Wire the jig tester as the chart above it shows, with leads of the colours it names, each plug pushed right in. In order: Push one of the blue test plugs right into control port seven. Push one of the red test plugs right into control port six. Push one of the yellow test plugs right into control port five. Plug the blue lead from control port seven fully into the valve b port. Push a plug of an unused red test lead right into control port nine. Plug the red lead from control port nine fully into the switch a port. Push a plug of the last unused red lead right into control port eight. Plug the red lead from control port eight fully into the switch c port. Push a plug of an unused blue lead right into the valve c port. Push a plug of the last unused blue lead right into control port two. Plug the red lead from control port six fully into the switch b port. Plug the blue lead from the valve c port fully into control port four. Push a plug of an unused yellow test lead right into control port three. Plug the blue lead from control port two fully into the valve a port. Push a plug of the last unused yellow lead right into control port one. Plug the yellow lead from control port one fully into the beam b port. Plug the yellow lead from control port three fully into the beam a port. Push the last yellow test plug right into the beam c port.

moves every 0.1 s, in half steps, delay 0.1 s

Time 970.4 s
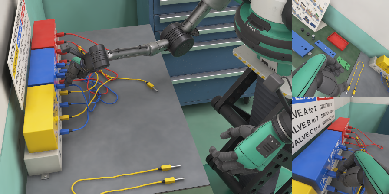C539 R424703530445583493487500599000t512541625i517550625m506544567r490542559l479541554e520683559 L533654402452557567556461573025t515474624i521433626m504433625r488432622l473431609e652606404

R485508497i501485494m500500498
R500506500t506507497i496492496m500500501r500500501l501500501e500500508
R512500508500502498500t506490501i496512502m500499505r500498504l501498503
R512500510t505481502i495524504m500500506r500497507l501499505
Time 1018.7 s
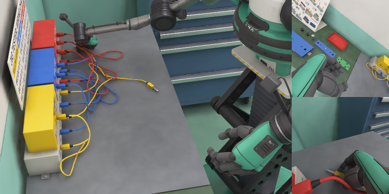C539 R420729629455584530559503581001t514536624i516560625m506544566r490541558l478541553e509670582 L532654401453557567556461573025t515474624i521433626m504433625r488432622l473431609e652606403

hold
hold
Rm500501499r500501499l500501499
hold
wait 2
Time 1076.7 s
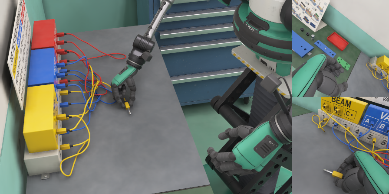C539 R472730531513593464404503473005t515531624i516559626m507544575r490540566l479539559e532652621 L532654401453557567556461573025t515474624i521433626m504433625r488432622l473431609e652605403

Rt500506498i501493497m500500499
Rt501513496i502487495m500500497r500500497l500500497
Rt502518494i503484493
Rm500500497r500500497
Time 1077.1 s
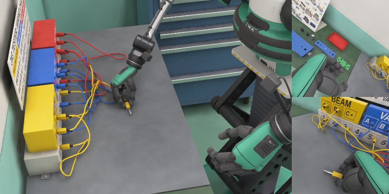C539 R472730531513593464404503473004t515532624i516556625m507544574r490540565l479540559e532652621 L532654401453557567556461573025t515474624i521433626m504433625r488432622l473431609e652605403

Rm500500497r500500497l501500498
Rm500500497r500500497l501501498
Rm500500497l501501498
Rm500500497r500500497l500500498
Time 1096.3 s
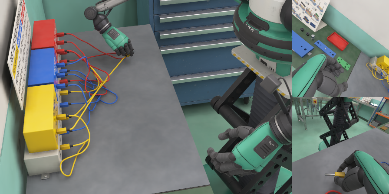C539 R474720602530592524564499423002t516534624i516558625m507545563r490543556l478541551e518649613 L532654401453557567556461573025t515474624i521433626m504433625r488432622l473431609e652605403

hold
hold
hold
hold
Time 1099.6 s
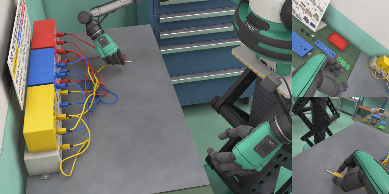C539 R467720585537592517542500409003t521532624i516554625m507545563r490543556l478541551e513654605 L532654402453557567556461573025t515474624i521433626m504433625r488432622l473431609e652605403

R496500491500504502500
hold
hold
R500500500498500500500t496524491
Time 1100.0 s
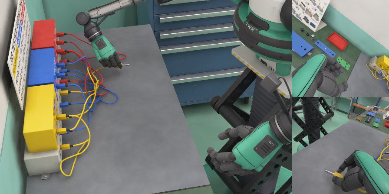C539 R465720581537592515538500407003t520532624i516554625m507545563r490543556l478541551e513655604 L532654402453557567556461573025t515474624i521433626m504433625r488432622l473431609e652605403

hold
hold
hold
hold
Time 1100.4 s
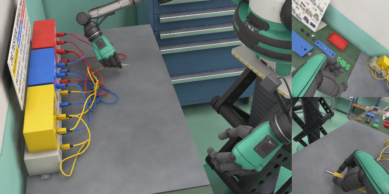C539 R465721581537592514537500407003t519532624i516554625m507545563r490543556l478541551e513655604 L532654401453557567556461573025t515474624i521433626m504433625r488432622l473431609e652605403

hold
hold
Rt496524491
hold
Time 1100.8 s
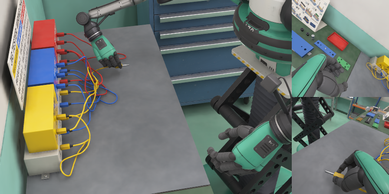C539 R465721581537592514537500407003t519532624i516554625m507545563r490543556l478541551e513655604 L532654401453557567556461573025t515474624i521433626m504433625r488432622l473431609e652605403

R500498502
R508498517500490500500
R518498537500480500500
R529498555500470500500
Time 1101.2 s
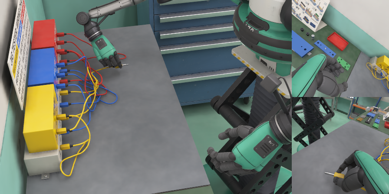C539 R466720583536592516541500409003t516532625i516554625m507545563r490543556l478541551e514654606 L532654401453557567556461573025t515474624i521433626m504433625r488432622l473431609e652606403

R533496564498466500500
R529496557498468500500
R522496544500474500500
R512498526500484500500t502525490
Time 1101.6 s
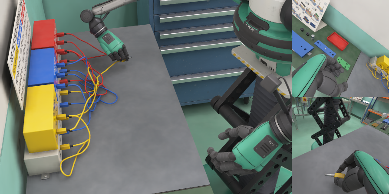C539 R471720594532592522558499419003t514532624i516554625m507545563r490543556l478541551e516652609 L533654402453557567556461573025t515474624i521433626m504433625r488432622l473431609e652606403

hold
R500498502500500498500
hold
R500500500t505525491
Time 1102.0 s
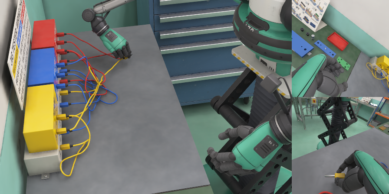C539 R472720597530592524564499423003t513532624i516554625m507545563r490543556l478541551e516651611 L532654401453557567556461573025t515474624i521433626m504433625r488432622l473431609e652606403

hold
R500500502
R503500505i504477489
R505500511500500502500
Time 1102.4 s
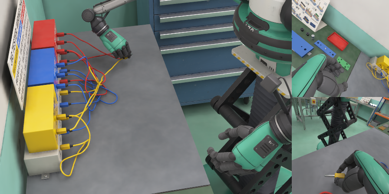C539 R472720597531592524563499423003t513532624i516554625m507545563r490543556l478541551e516651610 L532654401453557567556461573025t515474624i521433626m504433625r488432622l473431609e652605403

R505500513
R507500513
R506500511
R505500513t506525490i503477488
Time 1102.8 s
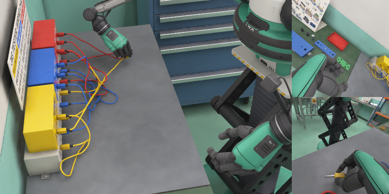C539 R474720600530592524563499423003t513532624i518555625m507545563r490543556l478541551e518650612 L532654401453557567556461573025t515474624i521433626m504433625r488432622l473431609e652605403

R505500513
R507500515
R507500515t508524491
R507500515
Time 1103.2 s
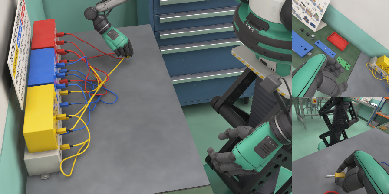C539 R474720601530592524563499423002t512533624i517556625m507545563r490543556l478541551e518650613 L532654401453557567556461573025t515474624i521433626m504433625r488432622l473431609e652605403

R506500517
R506500519502500500500
R500500500500500500500
hold
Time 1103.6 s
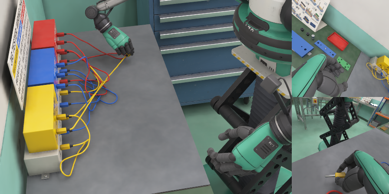C539 R475720603530593524564499423002t512534624i516556625m507545563r490543556l478541551e519649614 L532654401453557567556461573025t515474624i521433626m504433625r488432622l473431609e652605403

Rt510523491
hold
hold
hold
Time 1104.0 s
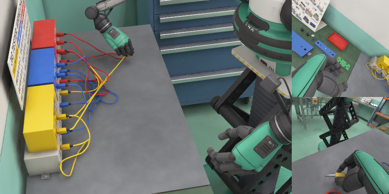C539 R475720602530593523564499423002t514533624i516556625m507545563r490543556l478541551e519649613 L532654401453557567556461573025t515474624i521433626m504433625r488432622l473431609e652605403

hold
hold
hold
hold
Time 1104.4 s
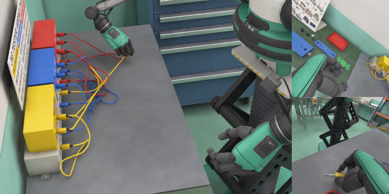C539 R475720602530593523564499423002t514533624i516556625m507545563r490543556l478541551e519649613 L532654401453557567556461573025t515474624i521433626m504433625r488432622l473431609e652605403

hold
hold
hold
hold
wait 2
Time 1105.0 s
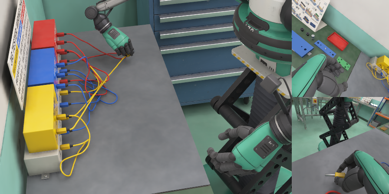C539 R475720602530593523564499423002t514533624i516556625m507545563r490543556l478541551e519649613 L532654401453557567556461573025t515474624i521433626m504433625r488432622l473431609e652605403

hold
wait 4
Rt509523491i504476489
hold
hold
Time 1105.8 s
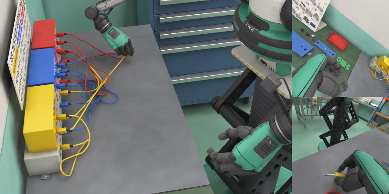C539 R475720602529593523564499423002t515534624i517557625m507545563r490543556l478541551e519649613 L532654401453557567556461573025t515474624i521433626m504433625r488432622l473431609e652605403

hold
hold
hold
hold
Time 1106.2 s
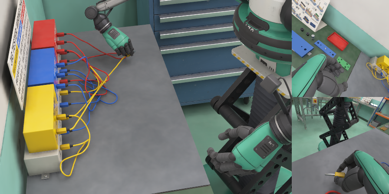C539 R475720602529593523564499423002t516534624i517557626m507545563r490543556l478541551e519649613 L532654401453557567556461573025t515474624i521433626m504433625r488432622l473431609e652605403

hold
hold
hold
hold
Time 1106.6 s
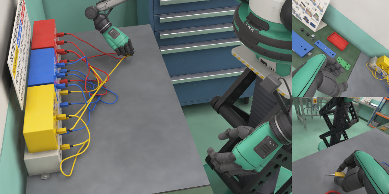C539 R475720602529593523564499423002t516534624i517557626m507545563r490543556l478541551e519649613 L532654401453557567556461573025t515474624i521433626m504433625r488432622l473431609e652605403

hold
hold
hold
hold
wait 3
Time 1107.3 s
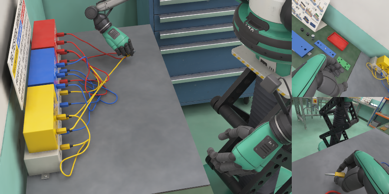C539 R475720602529593523564499423002t516534624i517557626m507545563r490543556l478541551e519649613 L532654401453557567556461573025t515474624i521433626m504433625r488432622l473431609e652605403

hold
hold
hold
hold
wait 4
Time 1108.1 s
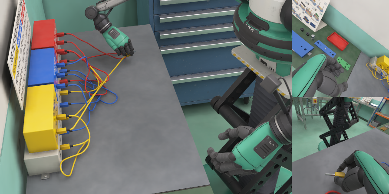C539 R475720602529593523564499423002t516534624i517557626m507545563r490543556l478541551e519649613 L532654401453557567556461573025t515474624i521433626m504433625r488432622l473431609e652605403

hold
hold
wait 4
Ri504474488
R501502506502500500500
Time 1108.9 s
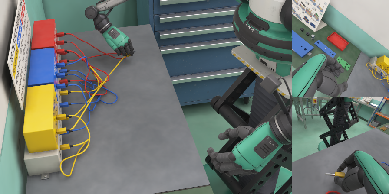C539 R475720602529593523564499423002t516534624i517557626m507545563r490543556l478541551e519649613 L532654401453557567556461573025t515474624i521433626m504433625r488432622l473431609e652605403

Re505514497
Re509524496
Re513526495
R503500505e511526494
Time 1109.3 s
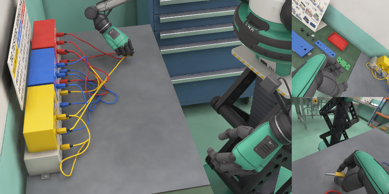C539 R474720602529593524564499423002t516534624i517557626m507545563r490543556l478541551e519652613 L532654401453557567556461573025t515474624i521433626m504433625r488432622l473431609e652606403

R503500505502502500500e510528492
R503502503502506500500e508526492
R494502493502522500500e501510496
R488502482502538500500e498494502
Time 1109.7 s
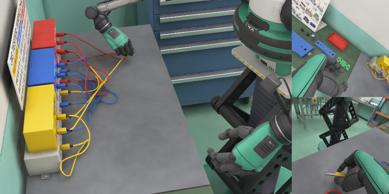C539 R474720602530593523563500422002t516534623i517557626m507545563r490543556l478541551e521657611 L532654401453557567556461573025t515474624i521433626m504433625r488432622l473431609e652605403

R485500477500548500500e501494506
R484502475500550500500e508498507
R486500472500550500500t504521492
R488500472500550500500
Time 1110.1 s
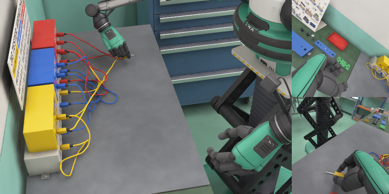C539 R472720597536592515538500408002t520534624i517557626m507545563r490543556l478541551e522656612 L532654402453557567556461573025t515474624i521433626m504433625r488432622l473431609e652605403

R494500471500550500500
R497500470500550500500
R501500469500548500500t500522492
R503498469500548500500
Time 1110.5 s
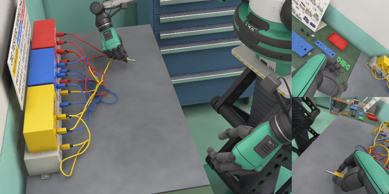C539 R470720591539592503506501400002t521533624i517556625m507545563r490543556l478541551e527656616 L532654401453557567556461573025t515474624i521433626m504433625r488432622l473431609e652605403

R505498468500550500500e550492532
R508498470498550500500
R510500469498550500500t499523491
R510498469498548500500
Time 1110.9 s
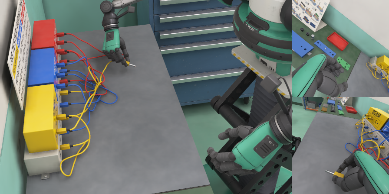C539 R471721584538592490472501404002t521533624i517556625m507545563r490543556l478541551e536654622 L532654401453557567556461573025t515474624i521433626m504433625r488432622l473431609e652606403

R511498467500548500500
R511498467500548500500
R511500465498548498500t498523492
R510500463498548500500
